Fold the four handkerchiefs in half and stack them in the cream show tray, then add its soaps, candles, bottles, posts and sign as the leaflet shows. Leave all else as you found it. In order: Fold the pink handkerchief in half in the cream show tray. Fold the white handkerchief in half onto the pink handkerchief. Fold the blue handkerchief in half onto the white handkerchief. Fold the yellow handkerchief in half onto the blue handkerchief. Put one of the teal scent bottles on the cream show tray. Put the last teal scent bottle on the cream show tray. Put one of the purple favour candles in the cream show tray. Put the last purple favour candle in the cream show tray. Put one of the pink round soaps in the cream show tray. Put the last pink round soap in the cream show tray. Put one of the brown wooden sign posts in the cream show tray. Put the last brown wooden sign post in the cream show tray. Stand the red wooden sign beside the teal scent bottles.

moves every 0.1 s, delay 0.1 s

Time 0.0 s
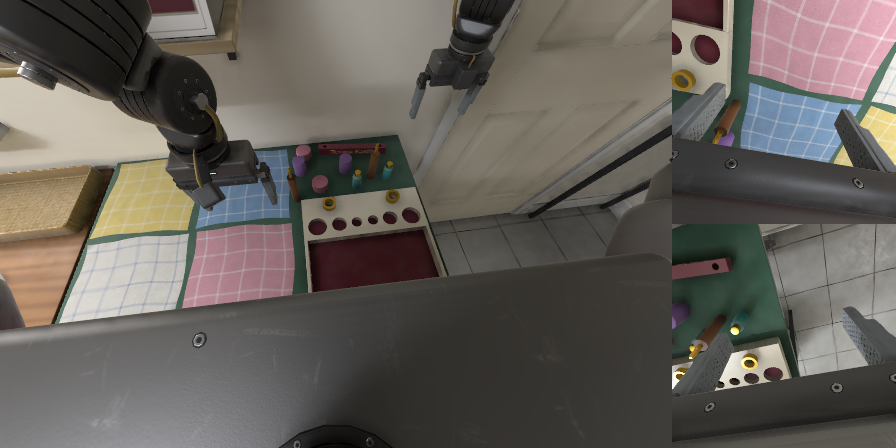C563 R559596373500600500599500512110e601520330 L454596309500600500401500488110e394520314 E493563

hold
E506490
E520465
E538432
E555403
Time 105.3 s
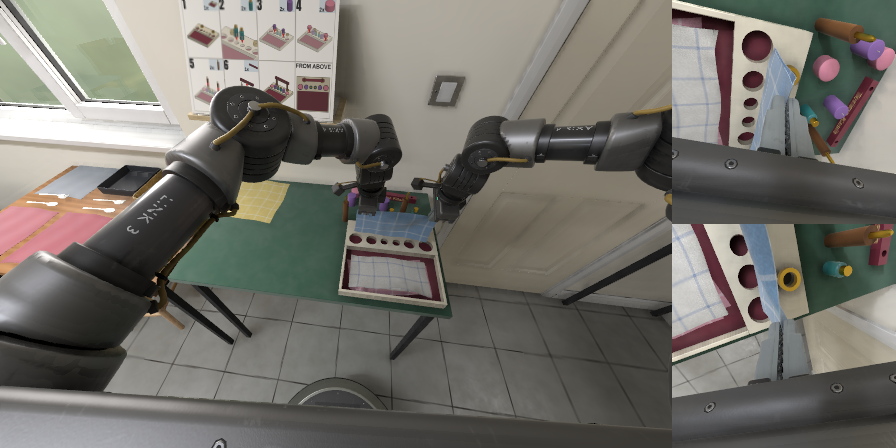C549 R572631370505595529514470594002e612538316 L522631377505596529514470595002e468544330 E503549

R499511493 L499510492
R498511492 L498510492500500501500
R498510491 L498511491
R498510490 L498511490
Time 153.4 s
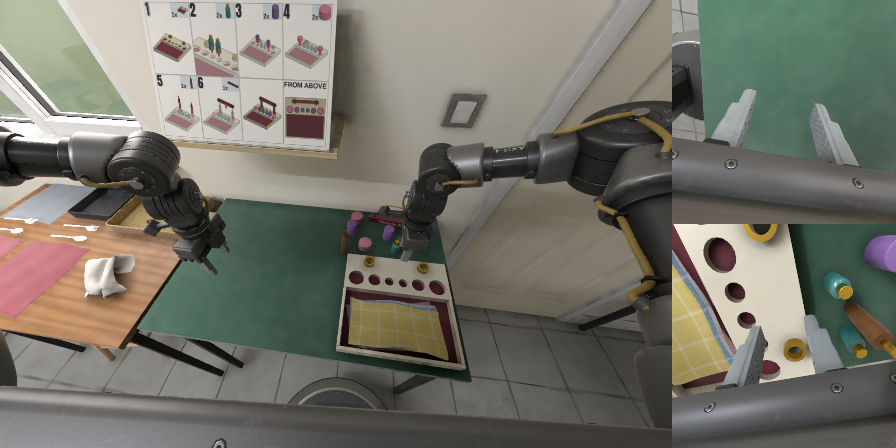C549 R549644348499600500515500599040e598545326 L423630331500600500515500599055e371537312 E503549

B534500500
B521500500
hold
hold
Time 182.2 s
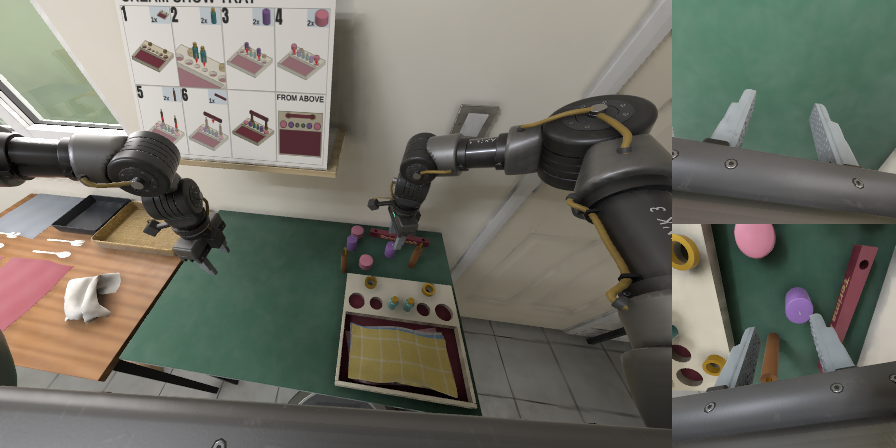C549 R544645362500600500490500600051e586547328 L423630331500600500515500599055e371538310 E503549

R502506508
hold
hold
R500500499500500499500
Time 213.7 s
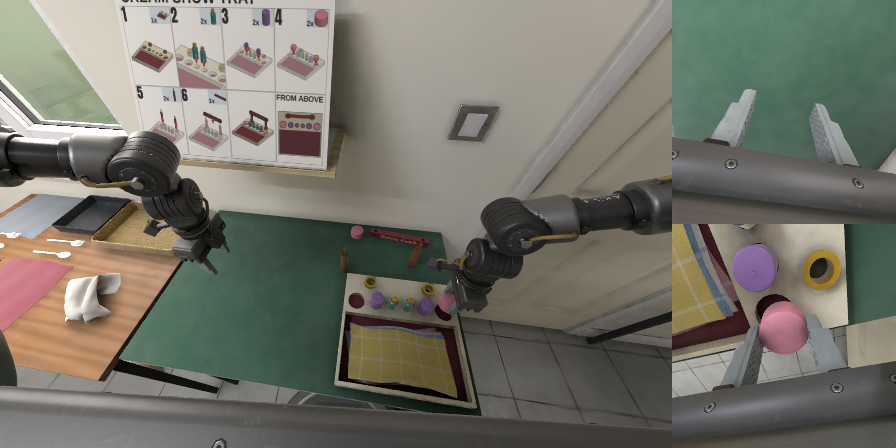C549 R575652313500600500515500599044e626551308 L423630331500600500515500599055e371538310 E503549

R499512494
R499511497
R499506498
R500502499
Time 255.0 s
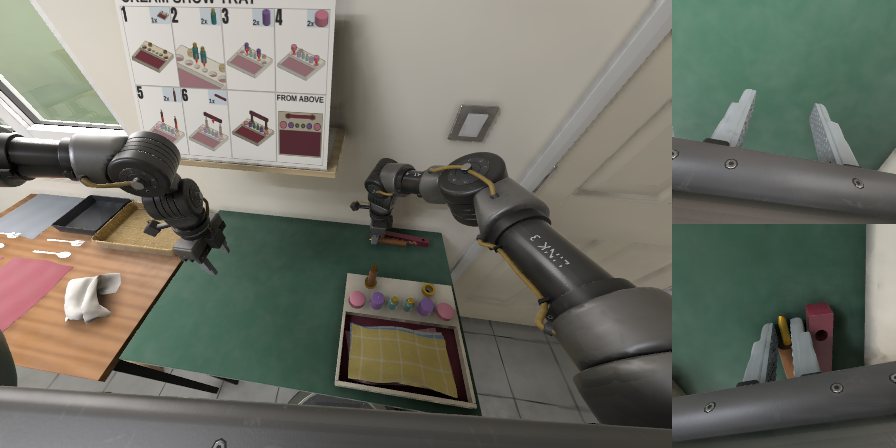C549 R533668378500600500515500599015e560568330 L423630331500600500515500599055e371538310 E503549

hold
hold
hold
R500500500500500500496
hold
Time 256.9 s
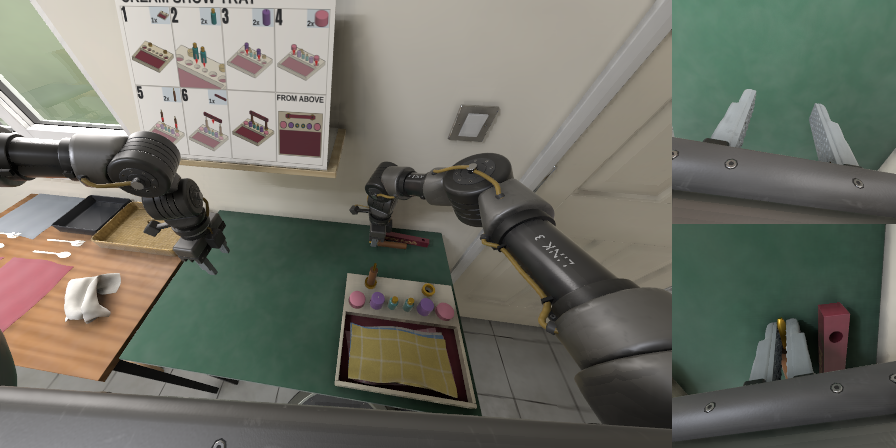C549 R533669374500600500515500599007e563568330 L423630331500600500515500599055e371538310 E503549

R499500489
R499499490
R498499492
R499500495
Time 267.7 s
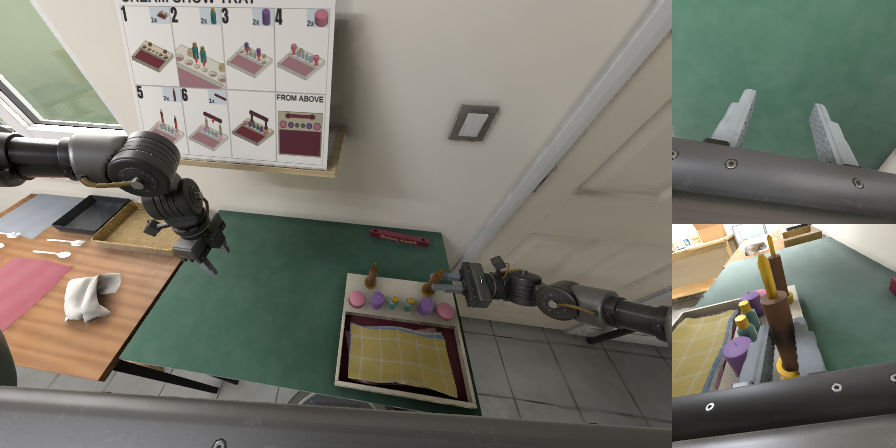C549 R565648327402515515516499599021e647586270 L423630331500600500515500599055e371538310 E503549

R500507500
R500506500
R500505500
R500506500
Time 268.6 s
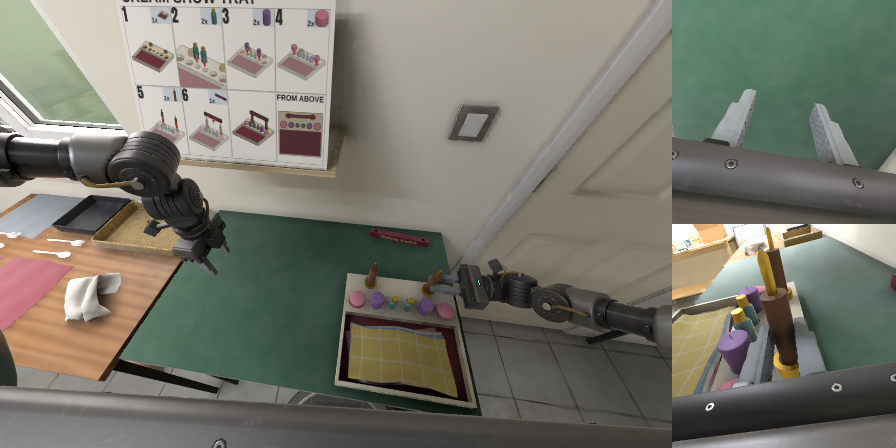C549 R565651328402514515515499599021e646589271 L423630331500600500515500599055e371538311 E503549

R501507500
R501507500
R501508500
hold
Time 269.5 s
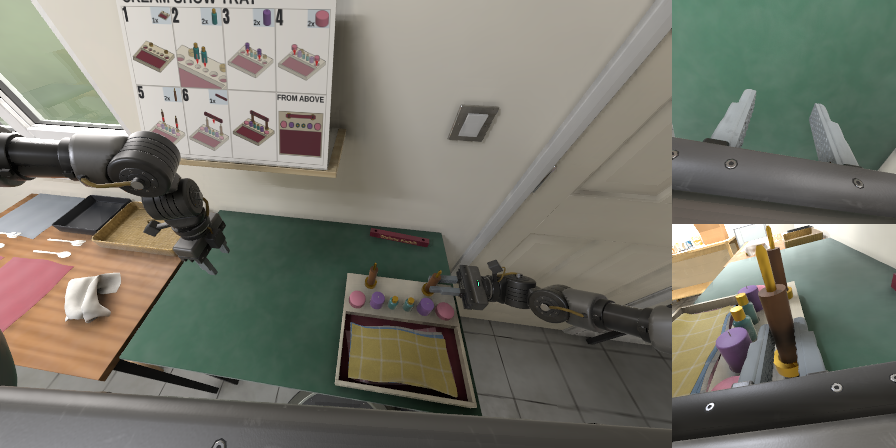C549 R565652328402514515515499599021e646590272 L423630331500600500515500599055e371538311 E503549

R501500500
R501499500
hold
R501499500
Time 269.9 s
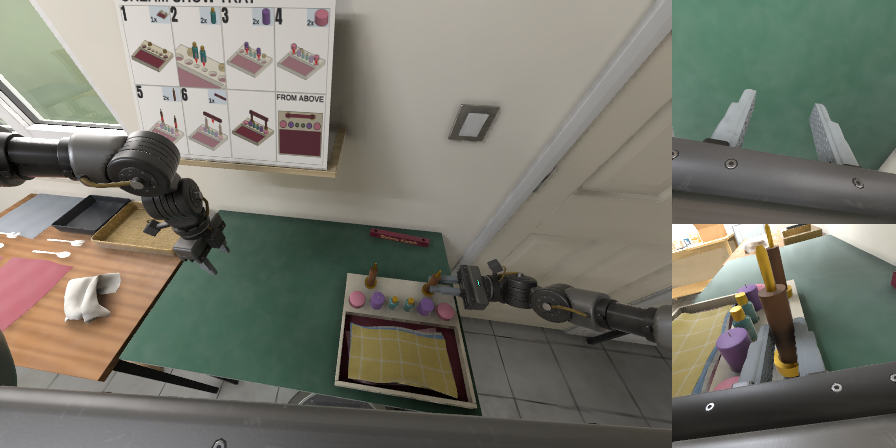C549 R565652327402515515515499599021e646588271 L423630331500600500515500599055e371538310 E503549

L500500500
hold
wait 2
R501501500500501500519
hold
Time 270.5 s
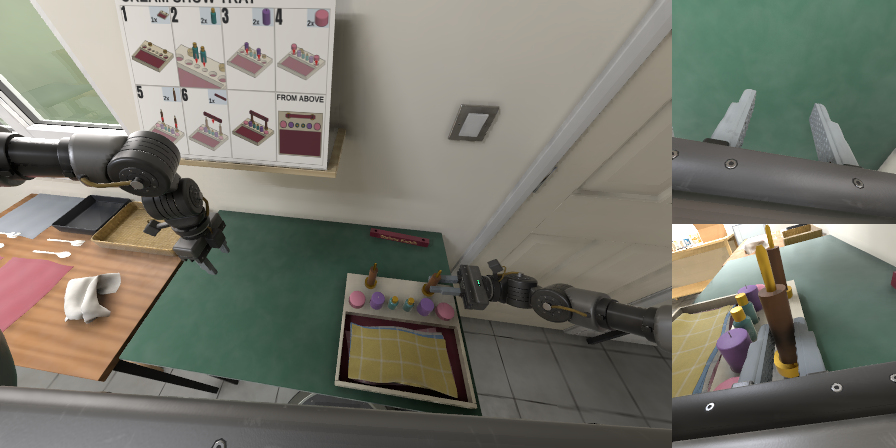C549 R565651327402515515515499599021e646588271 L423630331500600500515500599055e371538310 E503549

R500501500
hold
hold
hold
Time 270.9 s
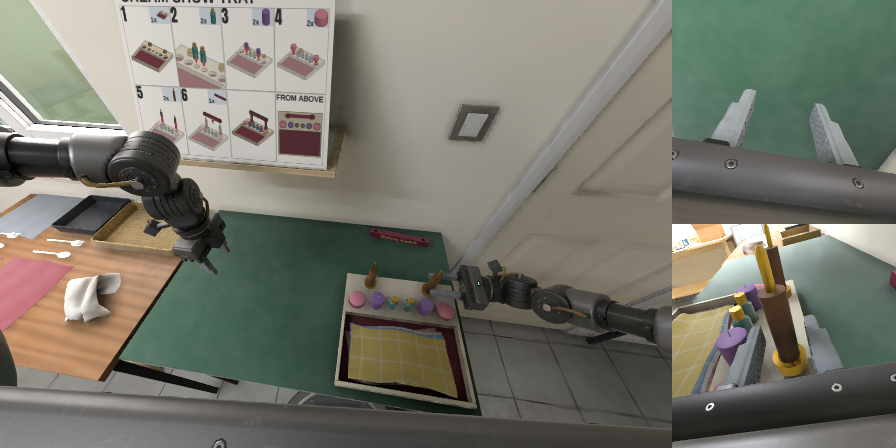C549 R565652327402515516516499599040e646589271 L423630331500600500515500599055e371538310 E503549

R506499499
R512498498
R516498497
R515497498500499499500
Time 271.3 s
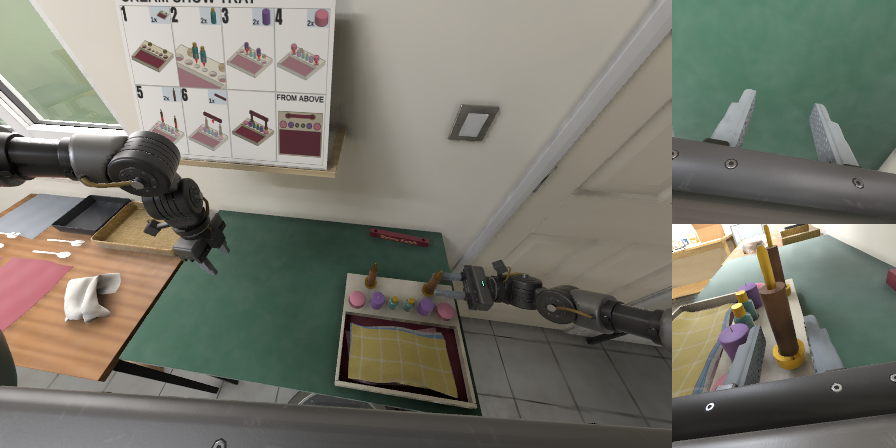C549 R569651327402515516516499599040e647587269 L423630331500600500515500599055e371538310 E503549

R511497501499500497500
R506496503499500494500
R503496506499500491500
R504495511500501489500
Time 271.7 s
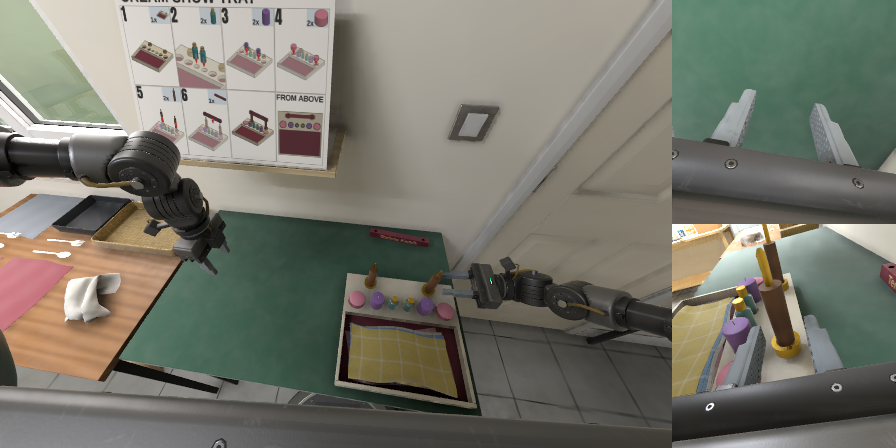C549 R573650328404523516516499599040e649582269 L423630331500600500515500599055e371538310 E503549

R504495516500501488500
R504494519499501487500
R505495522499501486500
R505497522499501486500
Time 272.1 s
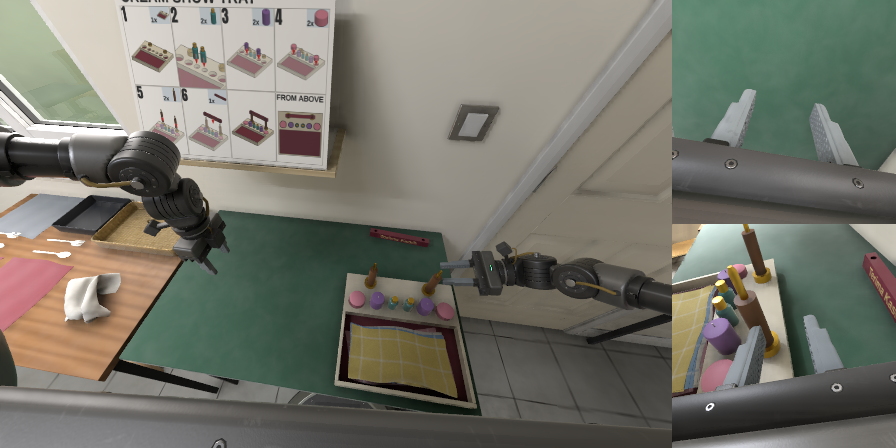C549 R574648335409538517517497598040e650577271 L423630331500600500515500599055e371538310 E503549

R504499521499501485500e496484517
R503502520499502485500e495484517
R500503519499503484500
R497503519499503484500
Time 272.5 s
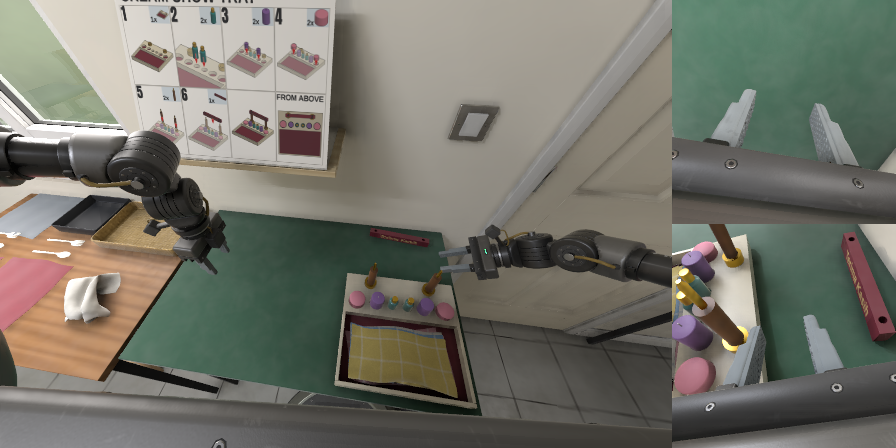C549 R576648345422560519519494598040e648569279 L423630331500600500515500599055e371538310 E503549

R494503519499502484500
R491503520499502484500
R489503520499503483500
R488502519499503484500
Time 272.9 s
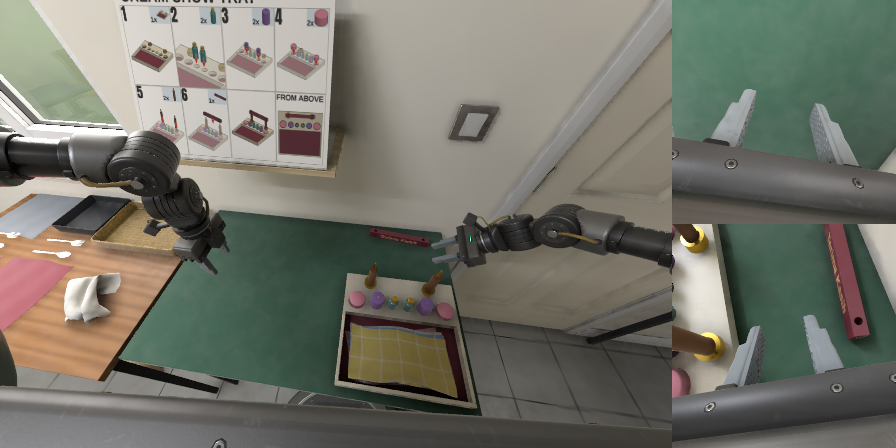C549 R573649352436574520521491597040e644566287 L423630331500600500515500599055e371538310 E503549

R487502519499503484500
R487502519499503484500
R487501519499503484500
R488501518499503484500
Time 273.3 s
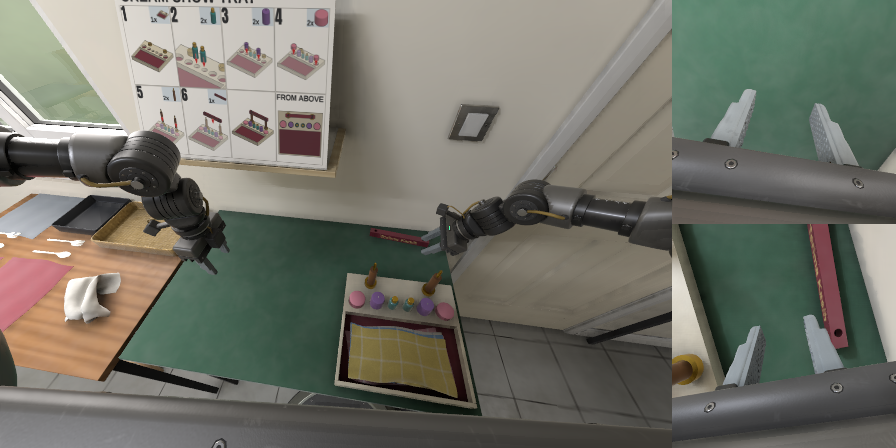C549 R567650361459589522522487597040e631561303 L423630331500600500515500599055e371538310 E503549

R490501517499503485500
R490502516499502487500e466488529
R490503516499502488500e465490526
R490504515499503489500
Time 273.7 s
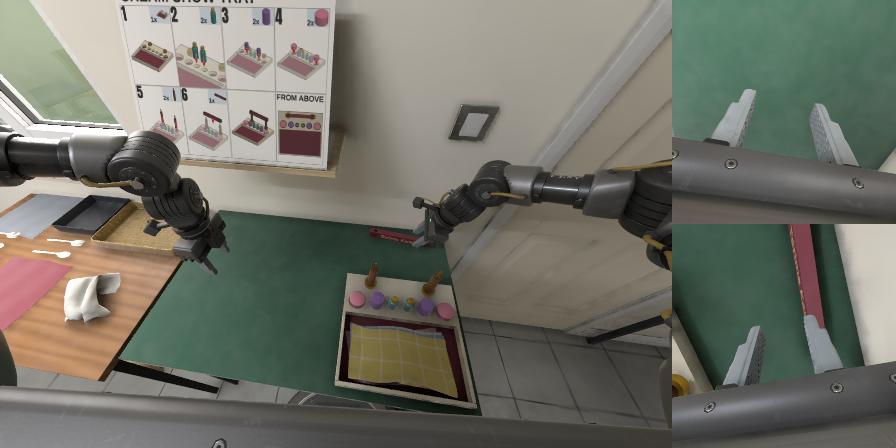C549 R563651368478595522523483596040e617557315 L423630331500600500515500599055e371538310 E503549

R491504513499503490500
R491505512499502490500
R491505511499502491500
R492505510499502492500
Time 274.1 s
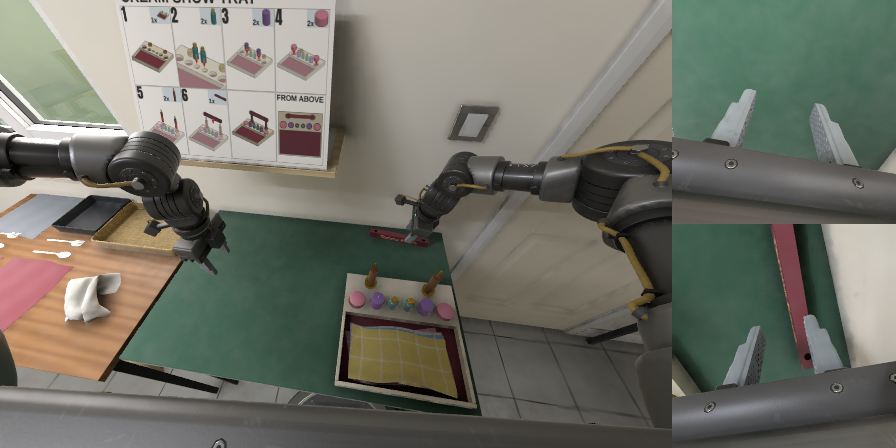C549 R559653374493598521524482595040e603557322 L423630331500600500515500599055e371538310 E503549

R493505509499502492500
R494504508499501493500
R494503507499501495500
R496502505500501496500
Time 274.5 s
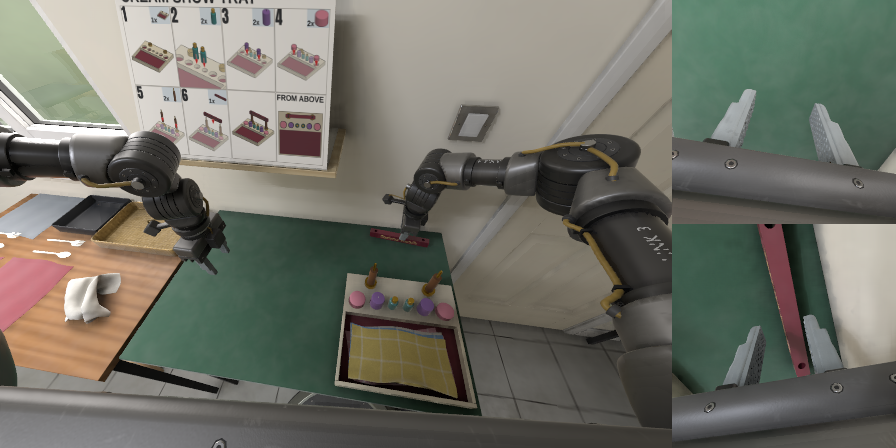C549 R556655377503598519524481595040e592557327 L423630331500600500515500599055e371538310 E503549

R497501503500501497500
hold
hold
R501500500
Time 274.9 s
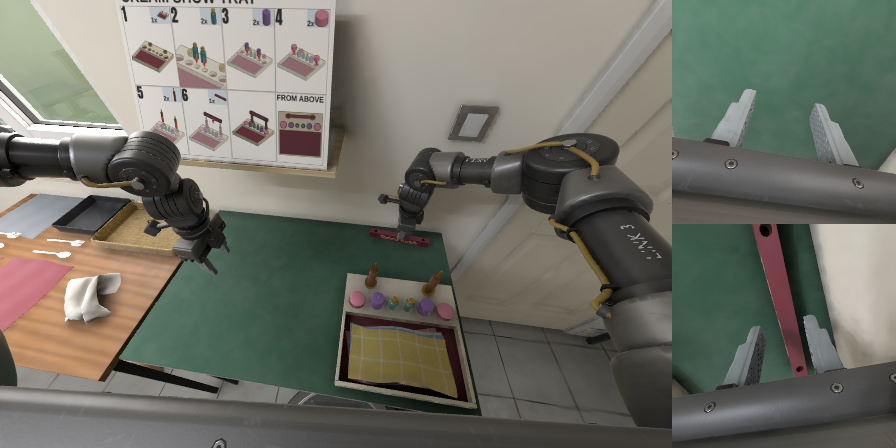C549 R555655378505598519524481595040e589558327 L423630331500600500515500599055e371538310 E503549

hold
hold
R501500500
R501501500
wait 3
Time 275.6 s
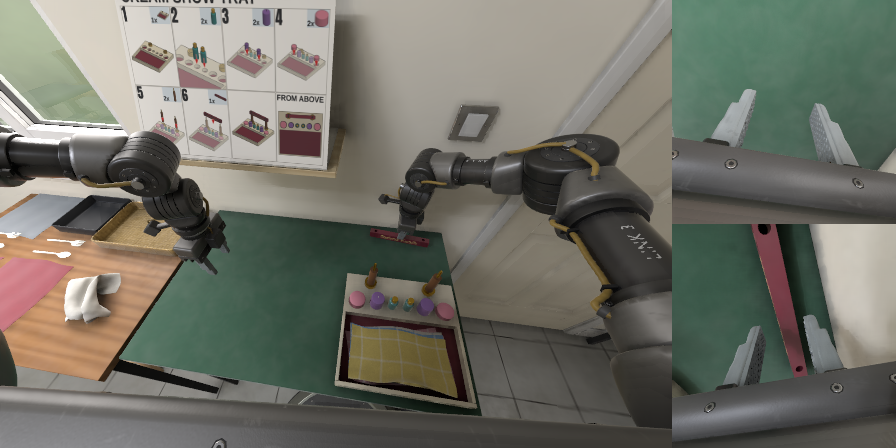C549 R555656378505598519524480595040e589558327 L423630331500600500515500599055e371538310 E503549

R500502500
R501506501
R501510502
R500512502
R500513503
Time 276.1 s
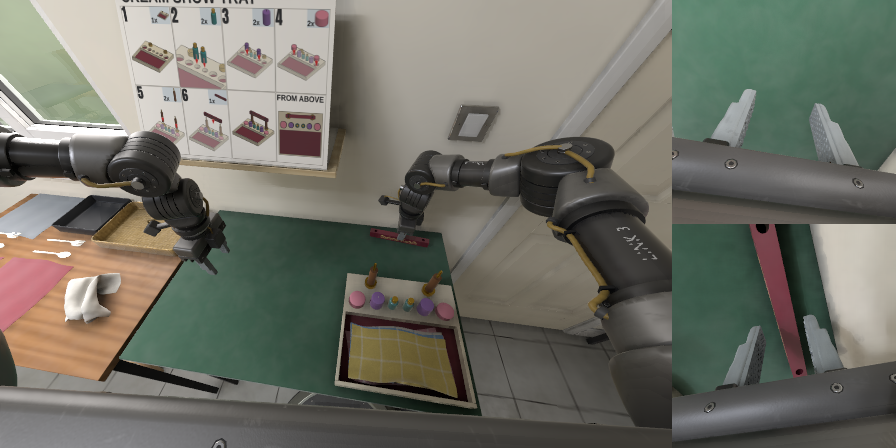C549 R556659379505598519524481595040e588561328 L423630331500600500515500599055e371538310 E503549

R500514503
R501514502
R501513502501499501500
R501510502
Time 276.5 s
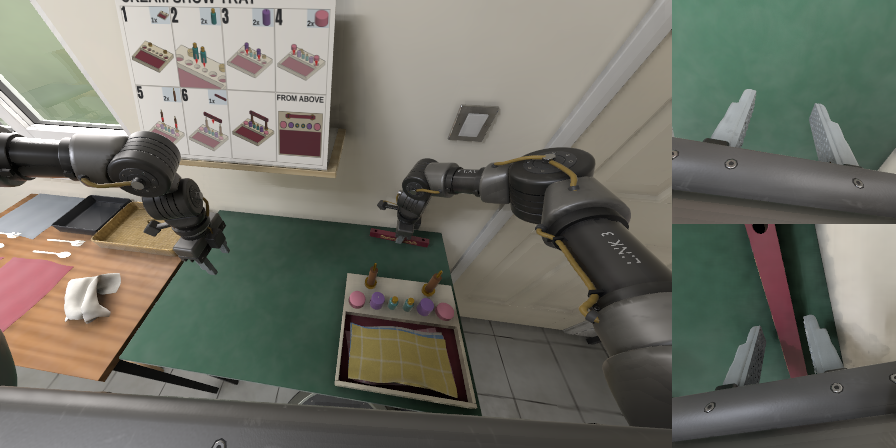C549 R556665380505598519524481595040e587565328 L423630331500600500515500599055e371538310 E503549

R501508501
hold
hold
R500500500
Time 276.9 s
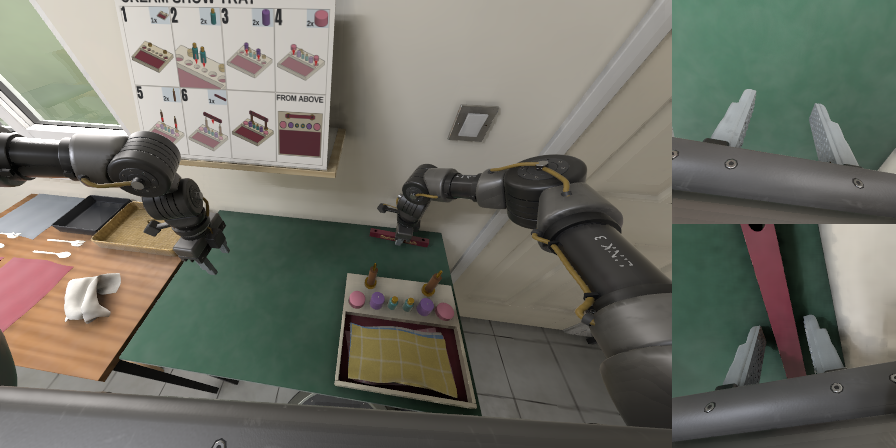C549 R556667381504598519524480595040e587567327 L423630331500600500515500599055e371538310 E503549

hold
R500500500500500500460
hold
hold
hold
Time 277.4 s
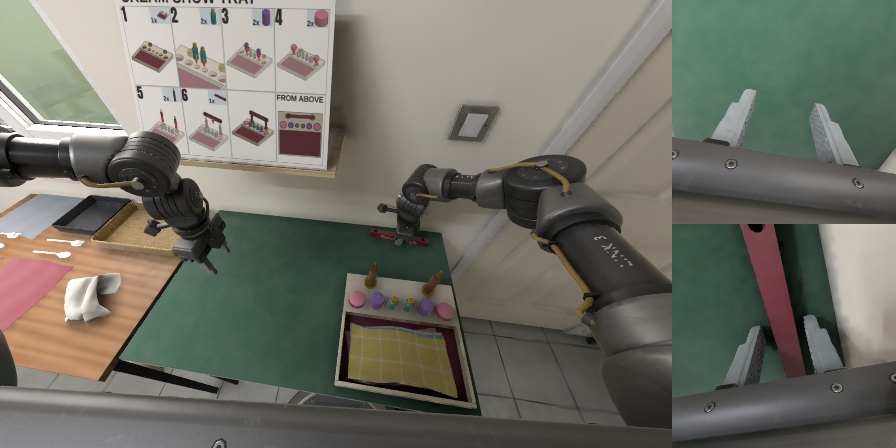C549 R556667381504598519524480595026e587567327 L423630331500600500515500599055e371538310 E503549

hold
hold
hold
hold
R500497499
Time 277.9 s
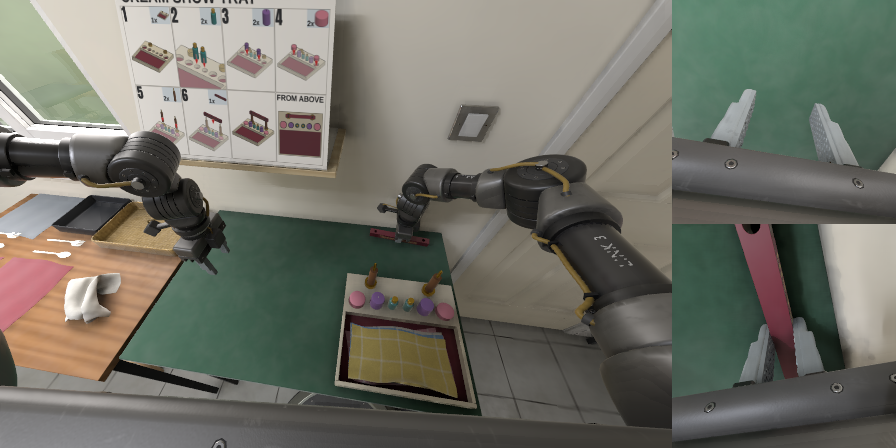C549 R556667381504598519524480595019e587567327 L423630331500600500515500599055e371538310 E503549

R500493499
R500489498
R500487497
R499485495e504485500
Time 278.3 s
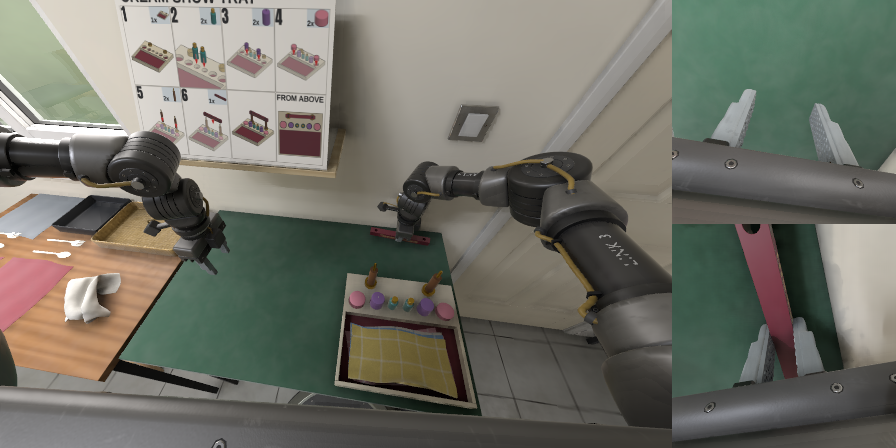C549 R556665380504598520524480595019e588565327 L423630331500600500515500599055e371538310 E503549

R499484494e503484501
R499483493499500500500e505488500
R499482491498499500500e506489500
R498482488497499500500e506488498
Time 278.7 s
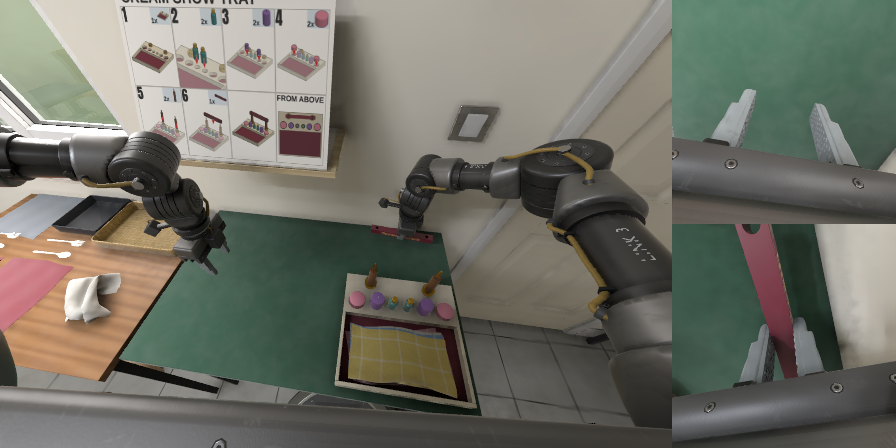C549 R556657377504598519524481595019e591558327 L423630331500600500515500599055e371538310 E503549

R497481486498499501500e507486498
R497482483498499501500
R496482482497498500500
R496483480497498500500
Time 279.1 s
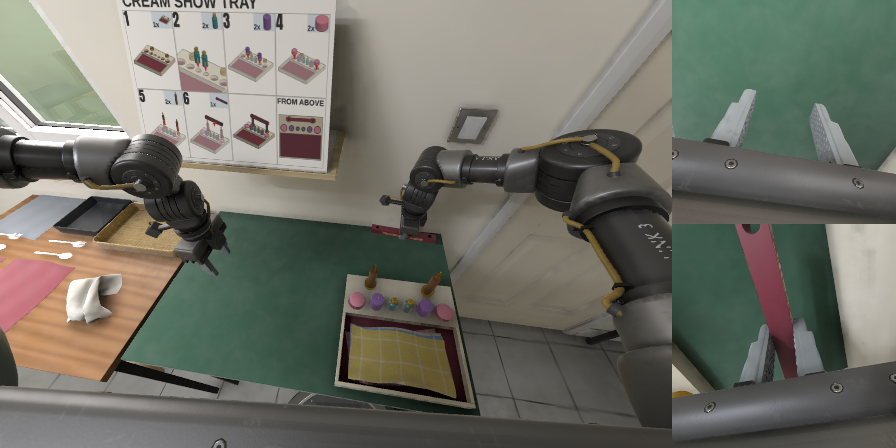C549 R555652372503599516522483596019e594555326 L423632331500600500515500599055e371539311 E503549

R495480480497499500500
R495481478497499501500
R496482478497498501500
R496483478497498501500
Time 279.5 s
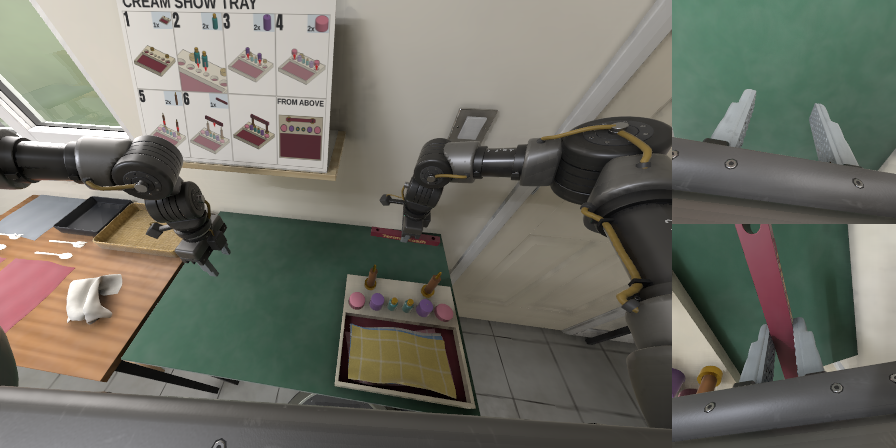C549 R553644363503599513520487597019e597550325 L423632331500600500515500599055e371539311 E503549

R495482478497498500500e504485496
R495481477497498500500e502483496
R495481477497499500500e500480496
R494482478497499501500e499478496
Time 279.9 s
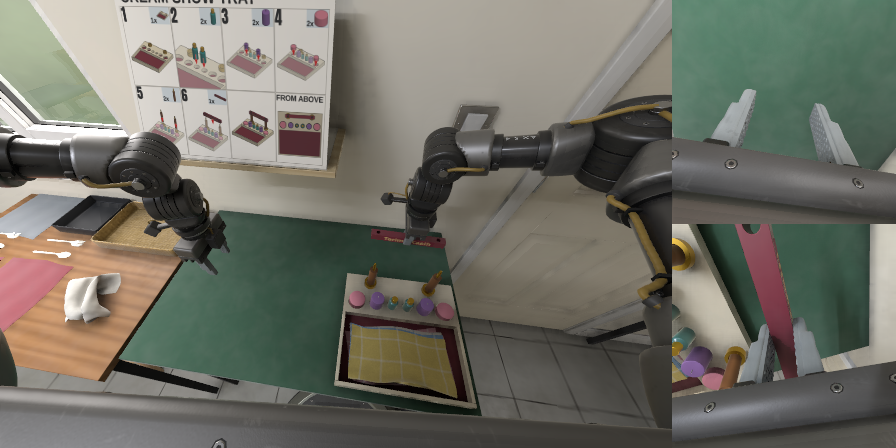C549 R551634352502600508517491598019e600540322 L423630331500600500515500599055e371538310 E503549

R495485477497498501500e499482496
R496487478497498500500e502486496
R496490479497499500500
R496494480497499500500
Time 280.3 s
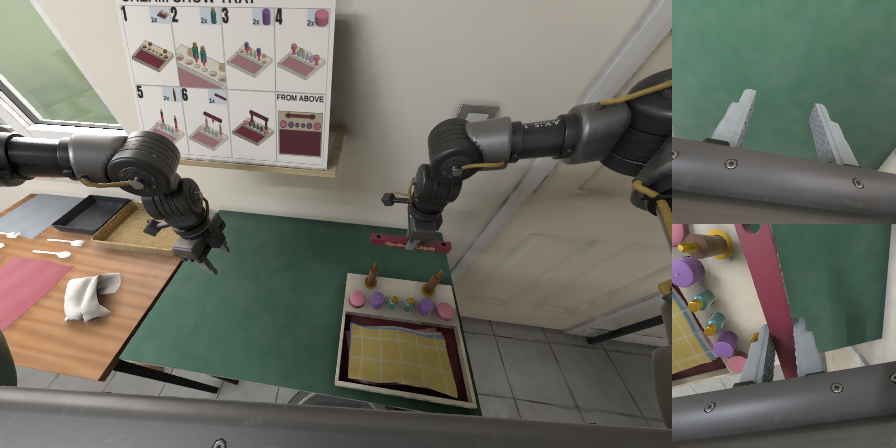C549 R548627343501600505515495599019e600533321 L423630331500600500515500599055e371538310 E503549

R497497480497499501500
R497499482498499501500
R498502484
R498505486499499500500
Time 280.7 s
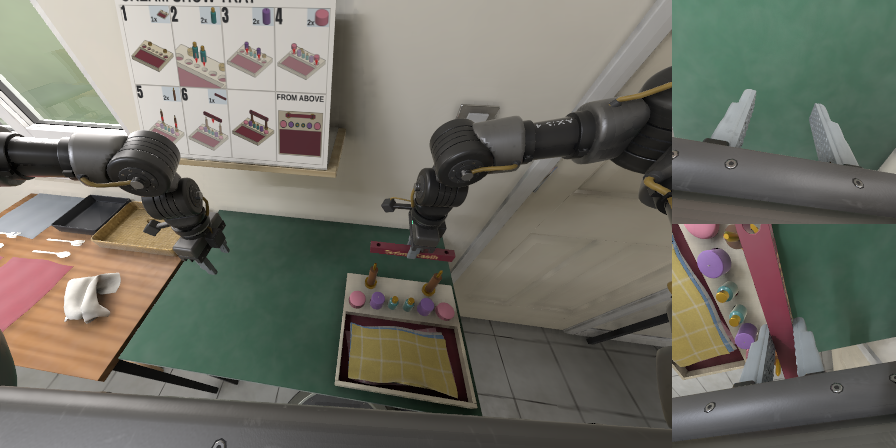C549 R547626335500600502514498599019e601533320 L423629331500600500515500599055e371538310 E503549

R498506488
R498505490
R499504493499500500500
R499502496
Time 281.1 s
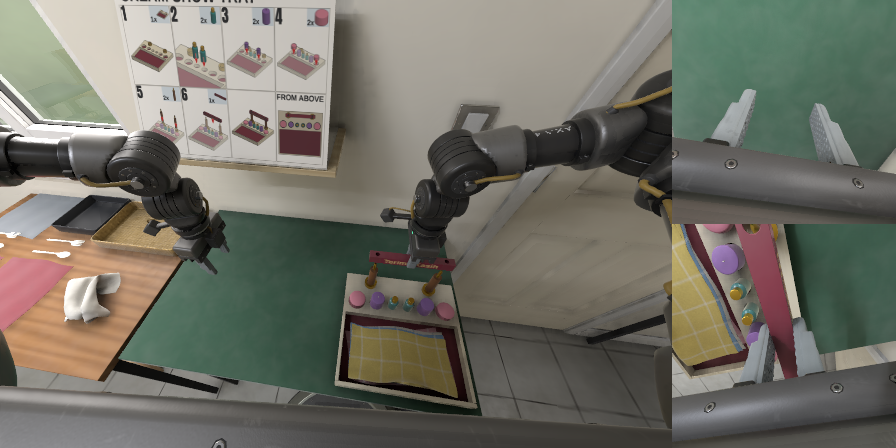C549 R546629330500600501513499599019e601535321 L423630331500600500515500599055e371538310 E503549

hold
hold
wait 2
R500501499
R500503499
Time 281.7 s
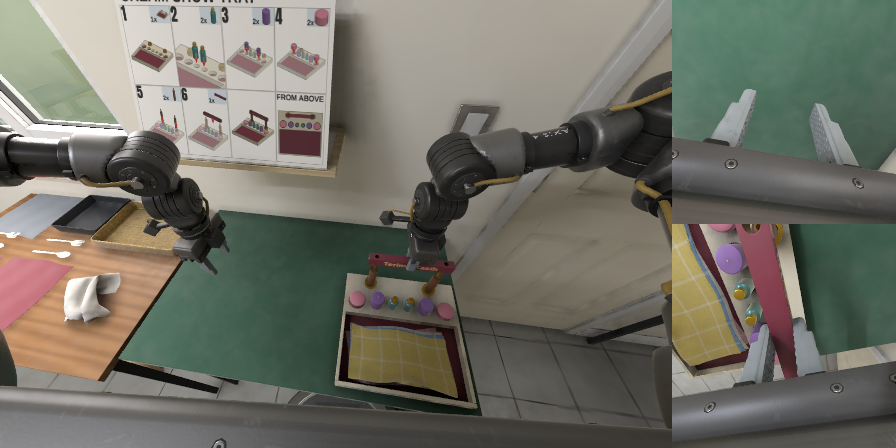C549 R546629330500600500513500599019e601535321 L423630331500600500515500599055e371538310 E503549

R500504500
R500504500
R500504500
R500504499
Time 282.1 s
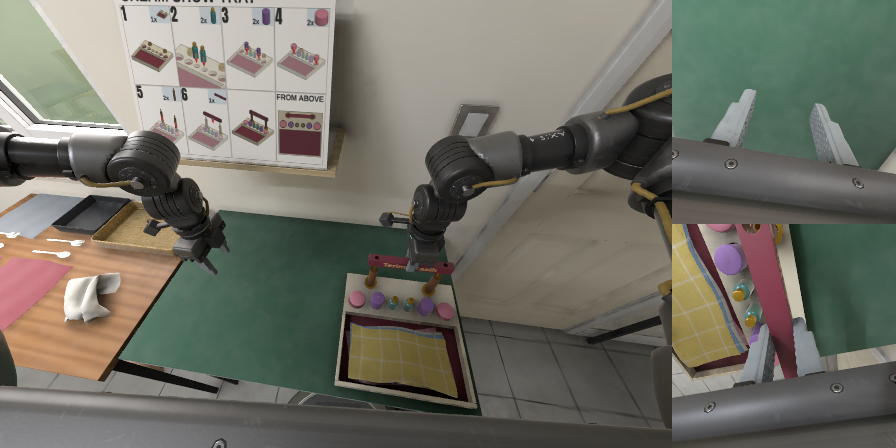C549 R546631330500600500513500599019e601536321 L423630331500600500515500599055e371538310 E503549

R500505500
R500505500
R500503500
hold
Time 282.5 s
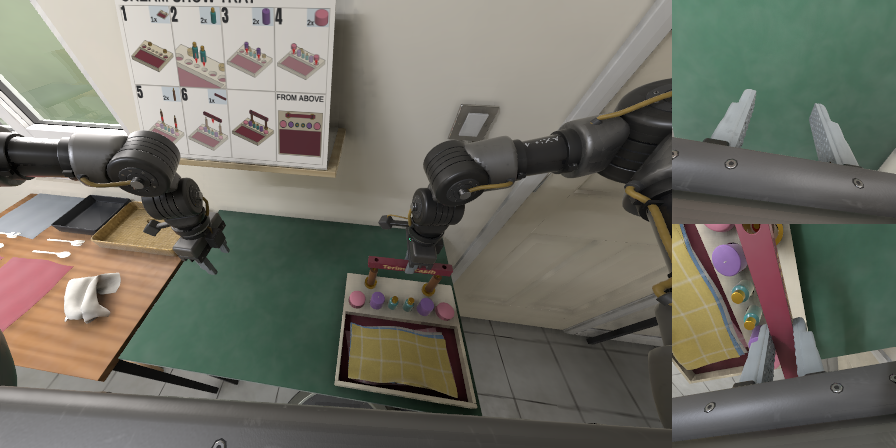C549 R546633330500600500513500599019e600538322 L423630331500600500515500599055e371538310 E503549

hold
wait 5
R500502500
R500505500
R500507499
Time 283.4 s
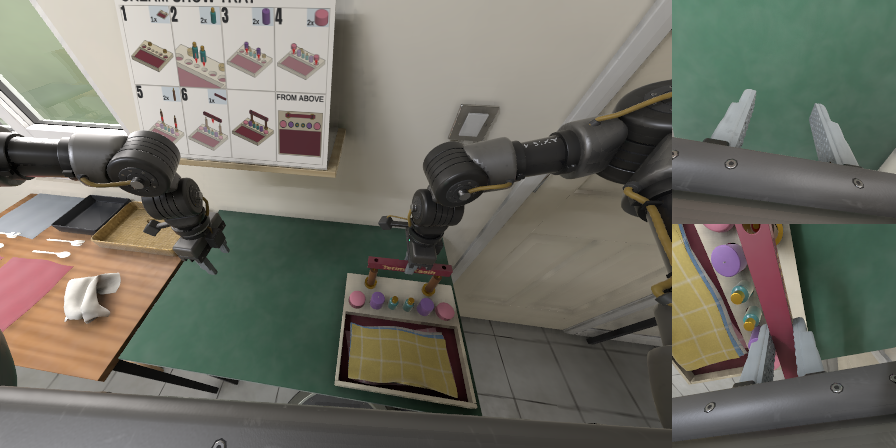C549 R546634330500600500513500599019e600539322 L423629331500600500515500599055e371538310 E503549

R500507499
R500506500
R500505500
R500505500
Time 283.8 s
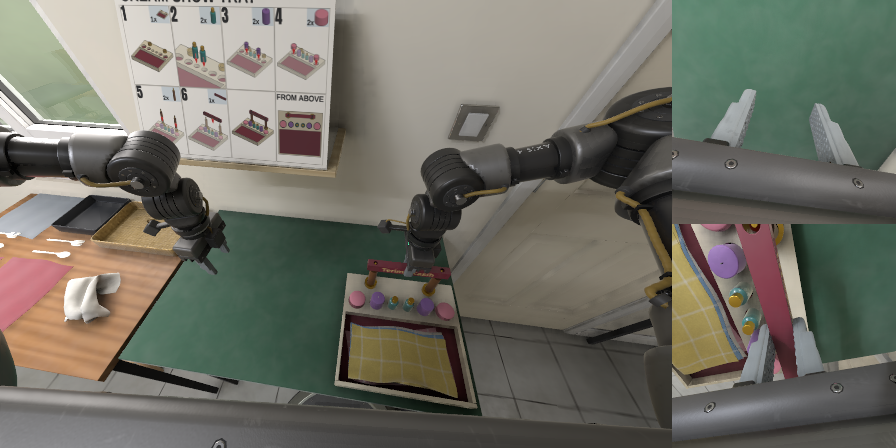C549 R546636329500600500513500599019e600541323 L423630331500600500515500599055e371538310 E503549

R500505500
R500504500
R500503500
hold
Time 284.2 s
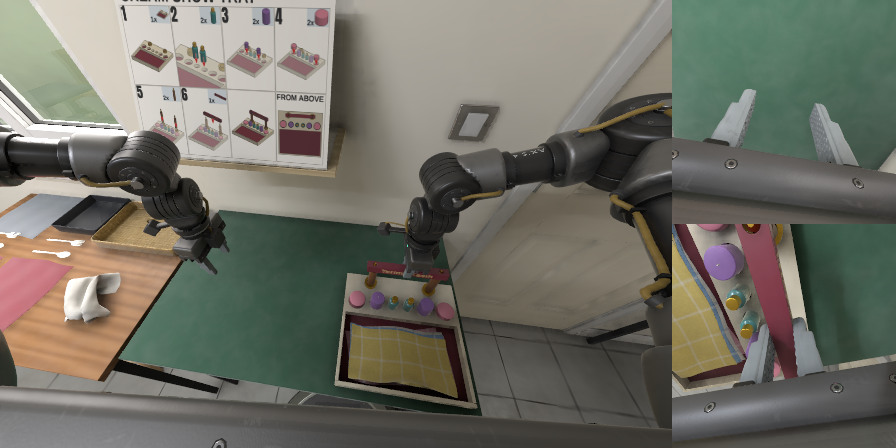C549 R546638330500600500513500599019e600543323 L423630331500600500515500599055e371538310 E503549

R500501499
Re496497501
R500501500
hold
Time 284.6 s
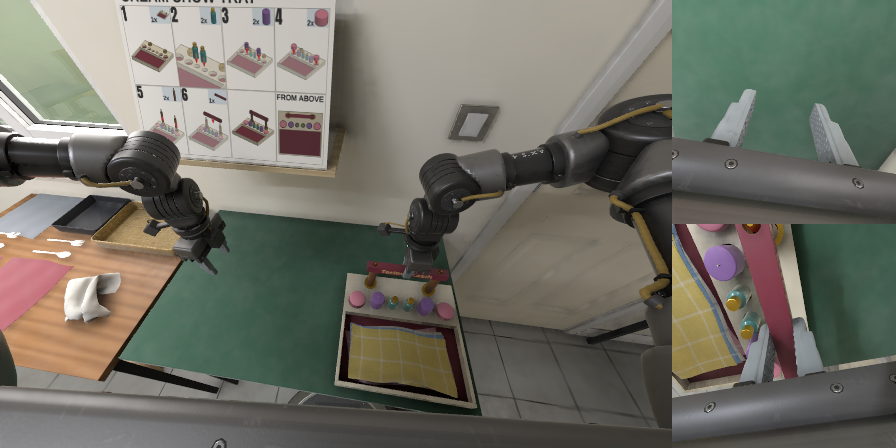C549 R546639330500600500513500599019e600542323 L423630331500600500515500599055e371538310 E503549

hold
R500503500
R500505500
R500507500
R501509500
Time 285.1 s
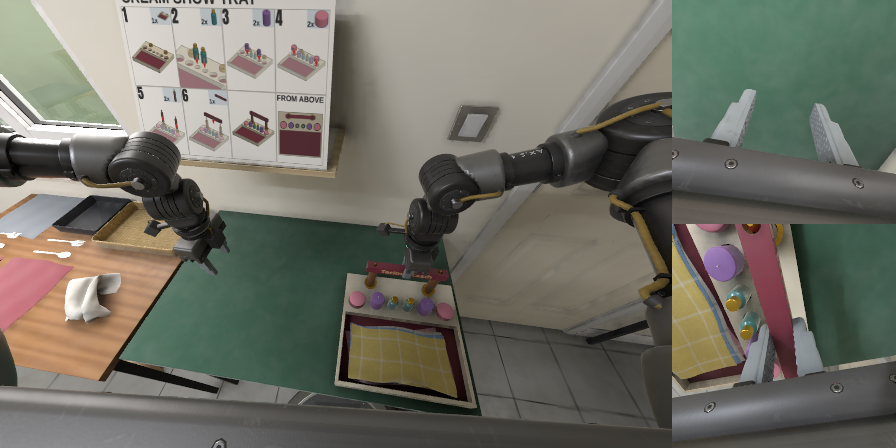C549 R546639330500600500513500599019e600543323 L423630331500600500515500599055e371538311 E503549

R501510500
hold
hold
hold
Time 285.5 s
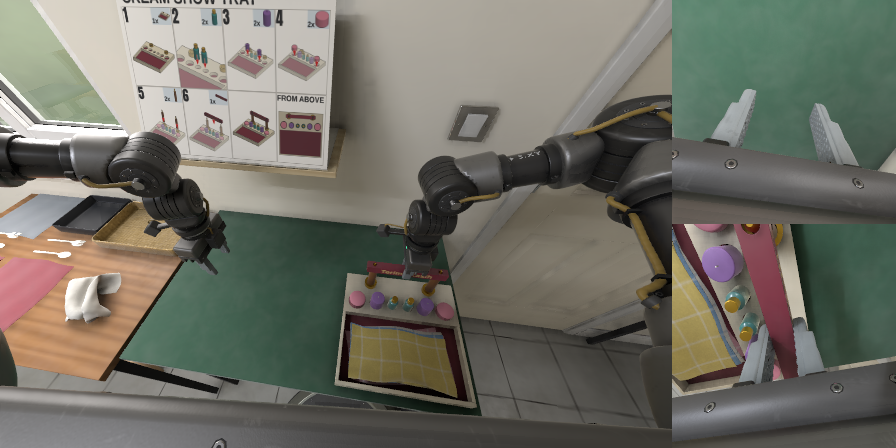C549 R546640330500600500513500599019e600543324 L423630331500600500515500599055e371538311 E503549

R500503500
R501501500
R501499500
R500498500
hold
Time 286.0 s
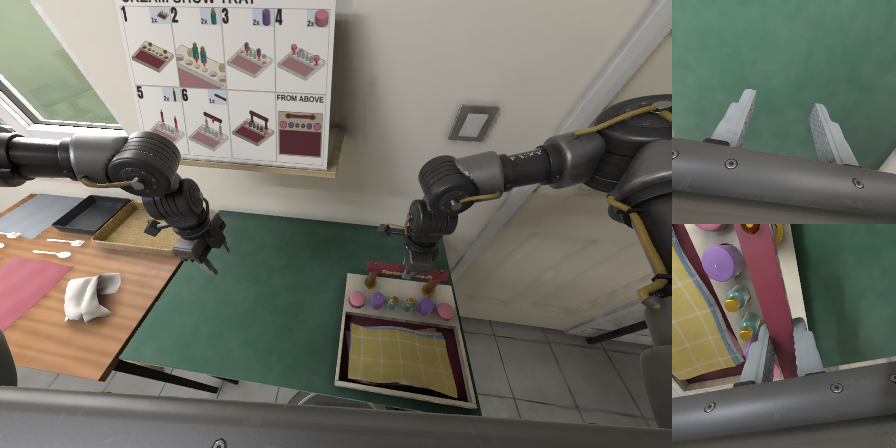C549 R546640329500600500513500599019e600543323 L423630331500600500515500599055e371538310 E503549

hold
R500499500
hold
hold
R500501500
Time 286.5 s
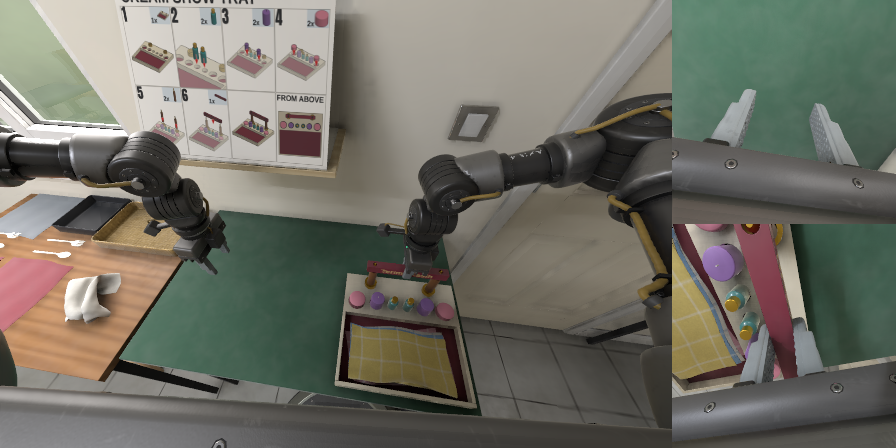C549 R546639330500600500513500599019e600543323 L423630331500600500515500599055e371538310 E503549

R500502499500500500520
hold
hold
hold
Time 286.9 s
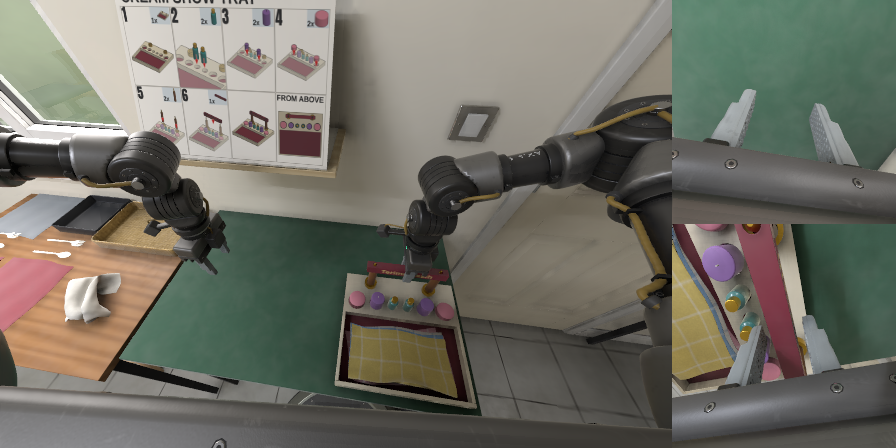C549 R546640329500600500513500599039e600543323 L423630331500600500515500599055e371538310 E503549

R500500500
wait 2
R500495500
R500489500500500500503
R500484500
R500481499
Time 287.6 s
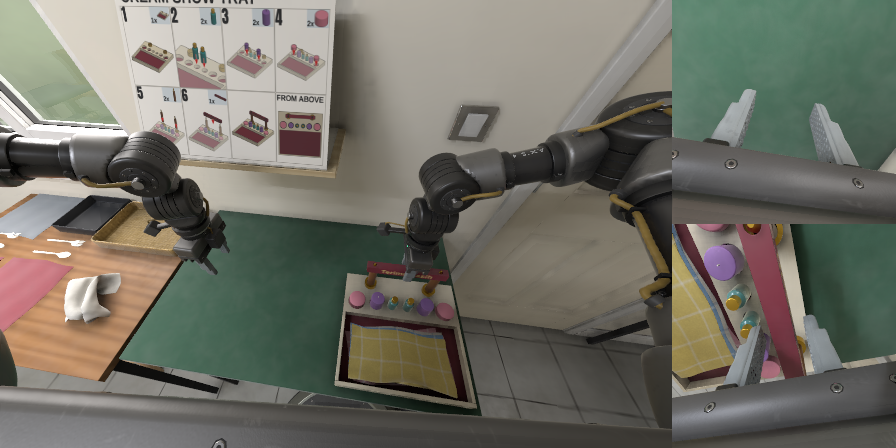C549 R546638330500600500513500599039e600542323 L423630331500600500515500599055e371538310 E503549

R500480500
R501480500
R506479498
R513480494500500500503
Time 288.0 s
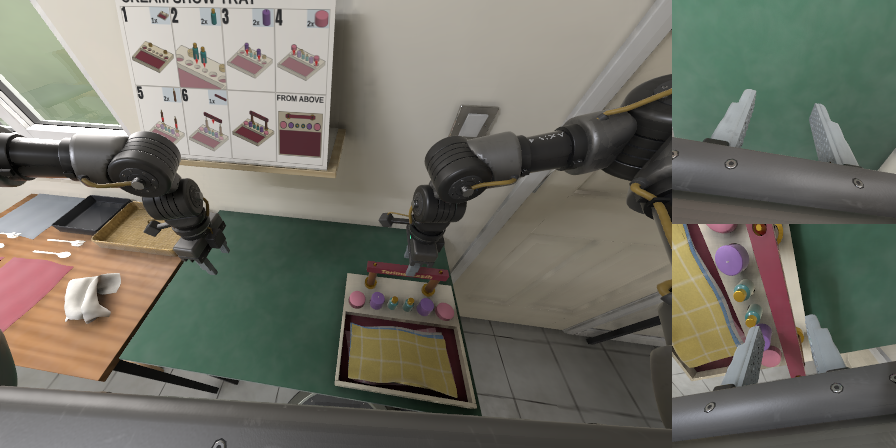C549 R546629330500600500513500599042e601536321 L423630331500600500515500599055e371538310 E503549

R521481491e521485485
R528484488e527486481
R530488488e528490480
R529492488499500500504e526490480
